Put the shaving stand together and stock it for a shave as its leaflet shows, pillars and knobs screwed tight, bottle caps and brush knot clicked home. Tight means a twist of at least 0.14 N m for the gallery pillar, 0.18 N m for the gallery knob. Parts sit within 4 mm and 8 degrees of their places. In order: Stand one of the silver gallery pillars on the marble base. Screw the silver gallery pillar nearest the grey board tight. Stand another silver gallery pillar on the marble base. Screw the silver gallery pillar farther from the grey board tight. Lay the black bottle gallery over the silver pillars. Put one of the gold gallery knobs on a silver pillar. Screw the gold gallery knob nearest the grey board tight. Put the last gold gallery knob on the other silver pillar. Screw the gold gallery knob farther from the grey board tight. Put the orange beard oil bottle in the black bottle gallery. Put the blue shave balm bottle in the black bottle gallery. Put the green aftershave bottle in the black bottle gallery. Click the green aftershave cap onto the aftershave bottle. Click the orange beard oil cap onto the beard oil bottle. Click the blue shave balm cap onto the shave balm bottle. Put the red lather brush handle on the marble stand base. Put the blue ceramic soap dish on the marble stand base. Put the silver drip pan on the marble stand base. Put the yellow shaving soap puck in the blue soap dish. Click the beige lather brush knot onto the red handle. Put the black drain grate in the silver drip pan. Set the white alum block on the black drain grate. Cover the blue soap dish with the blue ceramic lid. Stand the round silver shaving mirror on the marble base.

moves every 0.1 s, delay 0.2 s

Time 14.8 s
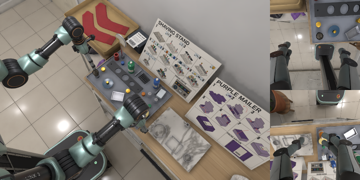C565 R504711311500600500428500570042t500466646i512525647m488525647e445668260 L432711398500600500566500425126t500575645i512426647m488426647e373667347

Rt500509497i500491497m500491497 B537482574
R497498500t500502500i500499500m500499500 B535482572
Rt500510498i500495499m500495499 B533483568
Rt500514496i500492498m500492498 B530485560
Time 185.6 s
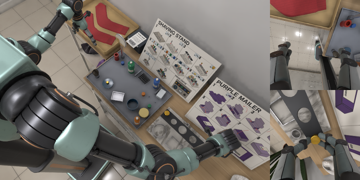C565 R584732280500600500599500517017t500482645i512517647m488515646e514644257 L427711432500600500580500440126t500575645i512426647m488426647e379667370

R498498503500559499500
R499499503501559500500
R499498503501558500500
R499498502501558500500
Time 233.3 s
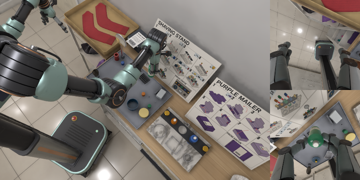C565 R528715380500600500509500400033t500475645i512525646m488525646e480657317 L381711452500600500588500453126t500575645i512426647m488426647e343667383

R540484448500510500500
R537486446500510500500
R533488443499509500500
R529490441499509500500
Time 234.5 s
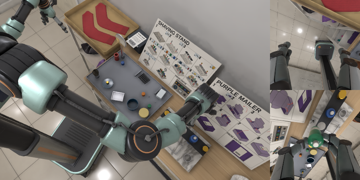C565 R561710309499600499474499403033t500475645i512525646m488525646e501620269 L381711452500600500588500453126t500575645i512426647m488426647e343667383

hold
hold
hold
R498498499
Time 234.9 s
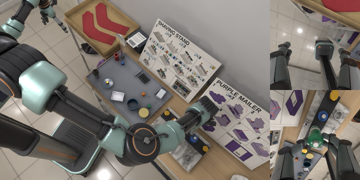C565 R562715304499600499472499404033t500475645i512525646m488525646e500622268 L381711452500600500588500453126t500575645i512426647m488426647e343667383

hold
hold
hold
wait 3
R497497500
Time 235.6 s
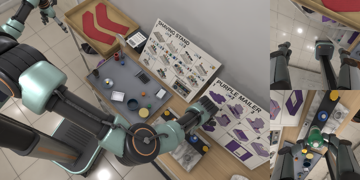C565 R561715304499600499473498404033t500475645i512525646m488525646e500622268 L381711452500600500588500453126t500575645i512426647m488426647e343667383

hold
hold
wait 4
R498502500
R498505500500501499500
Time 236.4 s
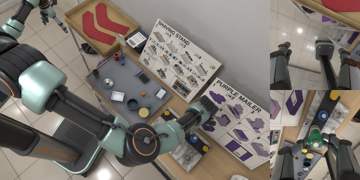C565 R561715304499600499473498404033t500475645i512525646m488525646e500621268 L381711452500600500588500453126t500575645i512426647m488426647e343667383

R498507501
R498505500
R498505499
R499504499
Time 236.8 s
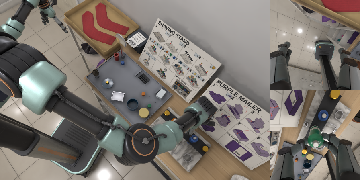C565 R561718305500600499472499404033t500475645i512525646m488525646e499625269 L381711452500600500588500453126t500575645i512426647m488426647e343667383

R499504500
R498504500
R498502500
hold
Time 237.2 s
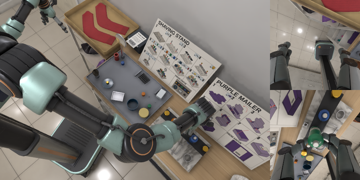C565 R561720305500600499472499404033t500475645i512525646m488525646e498628270 L381711452500600500588500453126t500575645i512426647m488426647e343667383

hold
hold
R499501499
R499505499
R498508500
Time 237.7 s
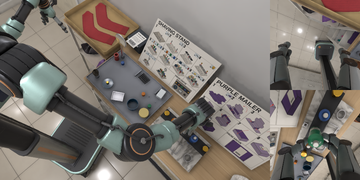C565 R561721305500600498472499404033t500475645i512525646m488525646e497629271 L381711452500600500588500453126t500575645i512426647m488426647e343667383

R499510500
R498512500
R498513499
R498512499
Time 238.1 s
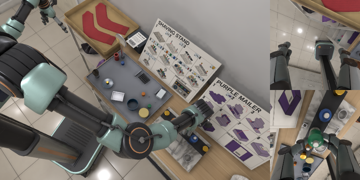C565 R561726305500600499472499404033t500475645i512525646m488525646e496634274 L381711452500600500588500453126t500575645i512426647m488426647e344667383

R499511499
R499509500
R498507500
R498503500
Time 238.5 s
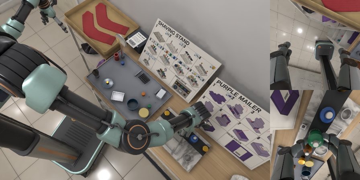C565 R561731304500600499472499404033t500475645i512525646m488525646e495638278 L381711452500600500588500453126t500575645i512426647m488426647e344667383

hold
hold
Rt500513496i500489497m500489497
Rt500501500i500499500m500499500
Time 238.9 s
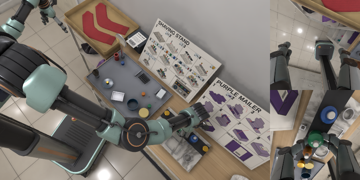C565 R561733305500600498472499404032t500475645i512525646m488525646e495639279 L380711452500600500588500453126t500575645i512426647m488426647e344667383

Rt500499500i500501500m500501500
Rt500498500i500502500m500503500
Rt500497500i500503500m500503500
Rt500494500i500505500m500505500
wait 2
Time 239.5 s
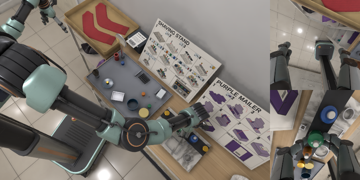C565 R561733305500600498472498404041t500471645i512530647m488529646e495639279 L381711452500600500588500453126t500575645i512426647m488426647e344667383

Ri500501500
hold
R499490499
R500476499
R499468500500499500500
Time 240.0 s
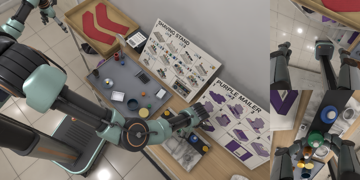C565 R561733305500600499472499404047t500467645i512532647m488531646e495638278 L381711452500600500588500453126t500575645i512426647m488426647e344667383

R495470501501498500500
R487478509501493500500t500505500i500495500m500495500
R476488520500486500500
R467496528500477500500i500495500
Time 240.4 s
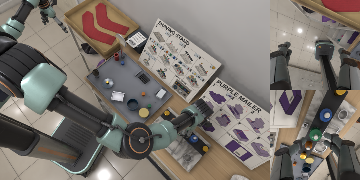C565 R560721305500600499474499403047t500467645i512532647m488531646e497627269 L381711452500600500588500453126t500575645i512426647m488426647e344667383

R462500532500470501500t500504500i500495500m500496500
R461504534501465501500t500506499i500495499m500495499
R462506533501463501500t500502500i500497500m500498500
R462508532501462500500t500506499i500495499m500495499
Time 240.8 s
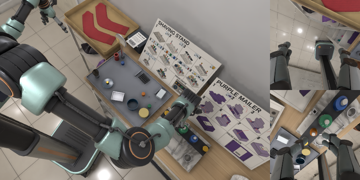C565 R546721317500600499510499401036t500473645i512526647m488526646e495628267 L380711452500600500588500453126t500575645i512426647m488426647e344667383

R464510531501463500500t500499500i500500501m500501500
R463514532500464501500t500499501m500500501
R464517532500467501500i500502500
R468521528501472500500
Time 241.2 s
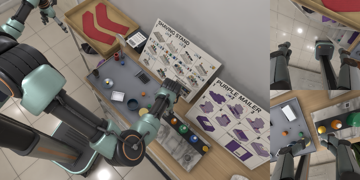C565 R531725331500600500561500421029t500477645i512523647m488523646e488641270 L380711452500600500588500453126t500575645i512426647m488426647e344667383

R478523518500482500500
R487527509500490500500
R495528503
R498523500
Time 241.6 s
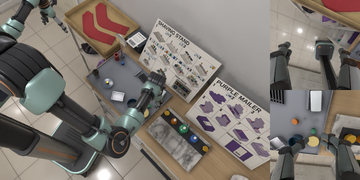C565 R520735341499600500584500446032t500475646i512524646m488524647e477654278 L380711452500600500588500453126t500575645i512426647m488426647e344667383

hold
R499501500
hold
hold
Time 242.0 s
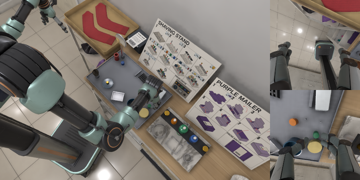C565 R519742342500600500585500448032t500475646i512524646m488524647e475657281 L381711452500600500588500453126t500575645i512426647m488426647e344667383

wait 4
R499499499
R500499499
hold
hold
R499499499
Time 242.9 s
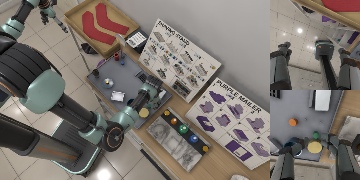C565 R520743342500600500585500448032t500475646i512524646m488524647e475657281 L380711452500600500588500453126t500575645i512426647m488426647e344667383

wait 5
R499507499500499500500
R499515498
R498519499
R498517499
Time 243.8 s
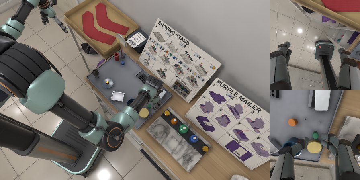C565 R520745341500600500586500448032t500475646i512524646m488524647e474658283 L380711452500600500588500453126t500575645i512426647m488426647e344667383

R499511500
R499505499500500499500
hold
R499499499
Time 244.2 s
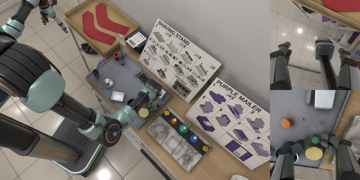C565 R520751341499600500586501448032t500475646i512524646m488524647e472660286 L380711452500600500588500453126t500575645i512426647m488426647e344667383

hold
hold
Rt500506500i500496501m500494500
hold
Rt500506500i500495500m500494500
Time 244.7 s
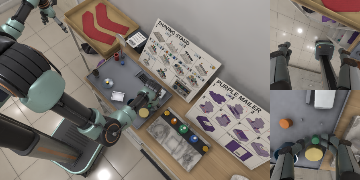C565 R520751341500600500586500448030t500476646i512524647m488523647e472660286 L380711452500600500588500453126t500575645i512426647m488426647e344667383

Rt500506500i500494500m500494500
Rt500506500i500494500m500494500
Rt500506500i500494500m500494500
Rt500500499i500494499m500499499
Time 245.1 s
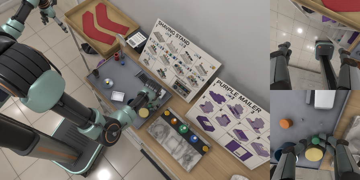C565 R520751341500600500586500448016t500483646i512517647m488516647e472660286 L380711452500600500588500453126t500575645i512426647m488426647e344667383

Rt500506497i500495498m500494497
Rt500517492i500488495m500487494
Rt500525488i500483492m500482492
R500490499t500520491i500487494m500485494
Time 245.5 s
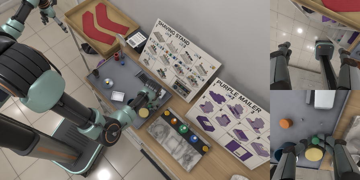C565 R520751341500600500586500448012t500484645i512514647m488514646e472660286 L380711452500600500588500453126t500575645i512426647m488426647e344667383

R501475498500501500500t500518492
R508461491500503499500
R518451482499505499500t500519491i500486494m500484494
R528451472499506499500t500521489i500484493m500482492
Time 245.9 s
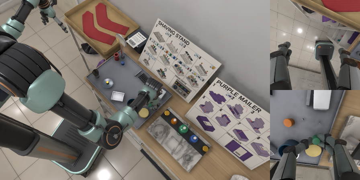C565 R521742340501600500585499447011t500486645i512514646m488514646e475656280 L380711452500600500588500453126t500575645i512426647m488426647e344667383

R537455465499508499500t500524487i500482492m500480491
R542465461499509499500t500525487i500481492m500479491
R546470458498509499500t500519491i500486495m500483493
R547477456498508499500t500517493i500488496m500484494
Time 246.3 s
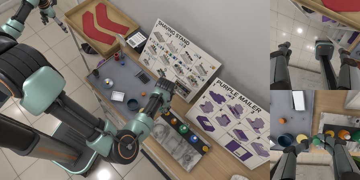C565 R536725326503600498578497438010t500487644i512513646m488514646e491636268 L381711452500600500588500453126t500575645i512426647m488426647e344667383

R548482455499508498500
R541490461499506498500t500517492i500488495
R531499470499504499500
R517504483t500519491i500487494m500483493
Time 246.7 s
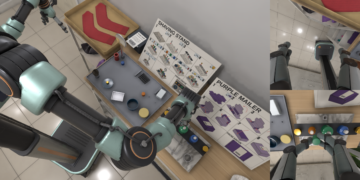C565 R556717309504600496571494430010t500486645i512514646m488514647e499622266 L381711452500600500588500453126t500575645i512426647m488426647e344667383

R506502493
Rt500517492i500488495m500484493
hold
hold
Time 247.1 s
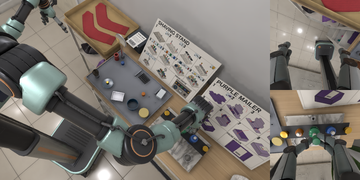C565 R561719304504600495570494429010t500486645i512513646m488514647e498625268 L381711452500600500588500453126t500575645i512426647m488426647e344667383

R498499499
hold
hold
hold
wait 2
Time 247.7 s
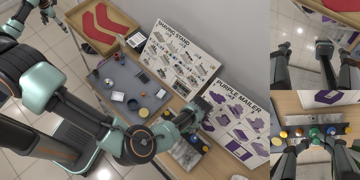C565 R561719304504600495570494429010t500486645i512513646m488514647e498625268 L381711452500600500588500453126t500575645i512426647m488426647e344667383

R498503500501500499500
R498508501502500499500
R498509501
R498507500
R498505500
R498504499
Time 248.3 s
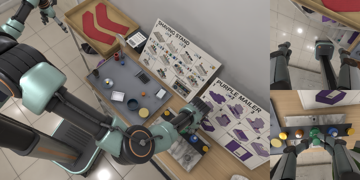C565 R561722305505600497570494429010t500486645i512513646m488514647e497629269 L380711452500600500588500453126t500575645i512426647m488426647e344667383

R499503499
R499503500
R498504500
R498503499
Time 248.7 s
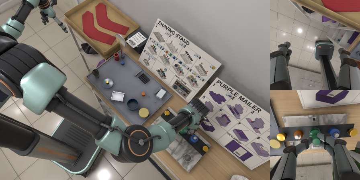C565 R561725305505600497570494429010t500486645i512513646m488514647e496631270 L380711452500600500588500453126t500575645i512426647m488426647e344667383

R499501499
hold
hold
R499502500
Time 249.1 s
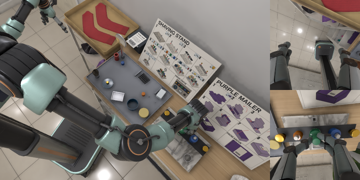C565 R561726305505600497570494429010t500486645i512513646m488514647e495632271 L381711452500600500588500453126t500575645i512426647m488426647e344667383

R499505500
R498506500t500519491i500487495m500483493
R498508499t500521490i500485494m500481492
Rt500523488i500483493m500478491
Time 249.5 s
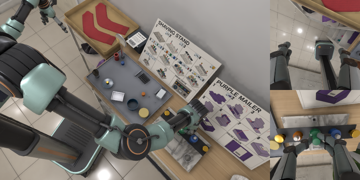C565 R561727305505600497570494429010t500487645i512513646m488514646e495634272 L380711452500600500588500453126t500575645i512426647m488426647e344667383

Rt500524487m500478490
R499502499
R499496499
R499492499
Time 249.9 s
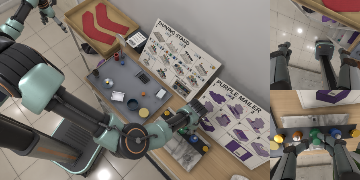C565 R560727305506600496570493429010t500487644i512513646m488515646e495634272 L380711452500600500588500453126t500575645i512426647m488426647e344667383

R499490499t500521489i500484493m500479491
R497491500t500516493i500488496m500483494
R497494500
R498496500i500488495m500483493
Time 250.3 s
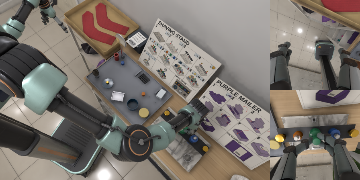C565 R561725305505600497570494429010t500487644i512513646m488514646e496630270 L381711452500600500588500453126t500575645i512426647m488426647e344667383

hold
hold
Rt500518491i500487494m500482492
Rt500521490i500485494m500480492
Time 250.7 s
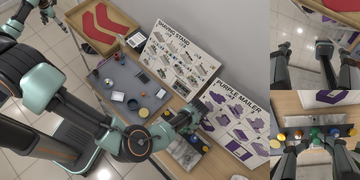C565 R561724305505600497570494429010t500486645i512513646m488514647e496630270 L380711452500600500588500453126t500575645i512426647m488426647e344667383

Rt500523488i500483493m500479491
R498499500t500524487i500483492m500478490
R499502500501500501500
R499504500
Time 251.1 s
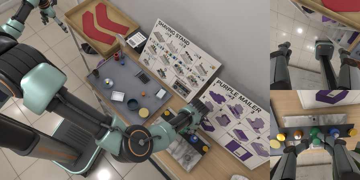C565 R561724305505600497570494429010t500487645i512513646m488514647e496630270 L381711452500600500588500453126t500575645i512426647m488426647e344667383

R499504500
R499503500t500513495i500491497m500488496
Rt500500501i500499500m500499500
Rt500498500i500501500m500501500
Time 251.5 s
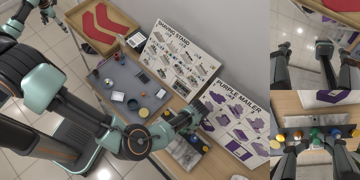C565 R561726305504600498570496429010t500487645i512513646m488514647e495633272 L381711452500600500588500453126t500575645i512426647m488426647e344667383

Rt500498500i500503500m500503500
Rt500497499i500504500m500504500
Rt500495500i500506500m500506500
Rt500494500i500507500
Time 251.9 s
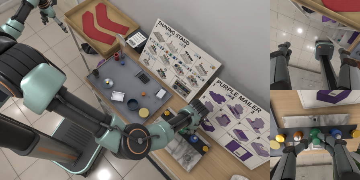C565 R561727305504600498570496429015t500484645i512515647m488517647e495633272 L380711452500600500588500453126t500575645i512426647m488426647e344667383

Rt500496500i500504500
Rm500501500
hold
R499491499
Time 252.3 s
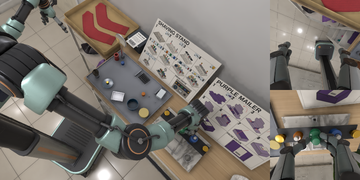C565 R561727305504600498570496429027t500478645i512522647m488522647e495633272 L381711452500600500588500453126t500575645i512426647m488426647e344667383

R499479499
R496474503t500497500i500503500m500502499
R490480509
R479489521500498501500i500502500m500502500
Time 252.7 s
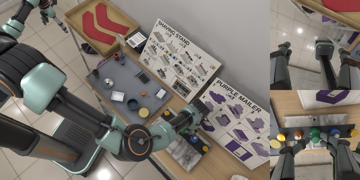C565 R561722305504600497570495429027t500478645i512522647m488522647e498626268 L381711452500600500588500453126t500575645i512426647m488426647e344667383

R467498534500497501500
R459505544501495501500
R456509549501494501500
R457512548501493501500
